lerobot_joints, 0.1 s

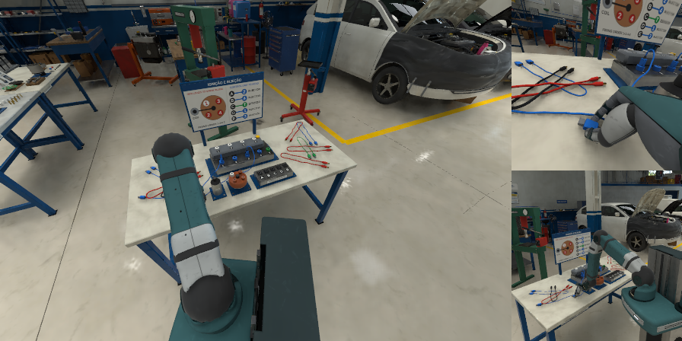R joints 63 54 115 -36 46, 348 -485 815, 52 -7 -85, -13 -99 0, 5, tips 15 32 124, 16 60 126, 7 45 63. Torso joints 673. Base. Head -85 45. Camera -53 92 1628, 6 -71 -71, -100 -9 0
{"j1.pos": 62.8, "j2.pos": 54.1, "j3.pos": 115.1, "j4.pos": -36.4, "j5.pos": 45.7, "grip.pos": 5, "thumb_x.pos": 14.7, "thumb_y.pos": 32.5, "thumb_z.pos": 124.2, "index_x.pos": 16.0, "index_y.pos": 60.2, "index_z.pos": 125.5, "middle_x.pos": 6.7, "middle_y.pos": 44.8, "middle_z.pos": 62.8, "t1.pos": 673.3, "forward.pos": 0.0, "left.pos": 0.0, "turn_left.pos": 0.0, "pan.pos": -85.0, "tilt.pos": 44.8}

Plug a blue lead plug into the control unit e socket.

{"j1.pos": 63.0, "j2.pos": 56.6, "j3.pos": 116.5, "j4.pos": -44.8, "j5.pos": 53.2, "grip.pos": 0, "thumb_x.pos": 16.1, "thumb_y.pos": 43.5, "thumb_z.pos": 121.2, "index_x.pos": 17.6, "index_y.pos": 48.6, "index_z.pos": 121.8, "middle_x.pos": 6.7, "middle_y.pos": 44.8, "middle_z.pos": 62.6, "t1.pos": 673.2, "forward.pos": 0.1, "left.pos": 0.0, "turn_left.pos": 0.0, "pan.pos": -85.1, "tilt.pos": 44.8}
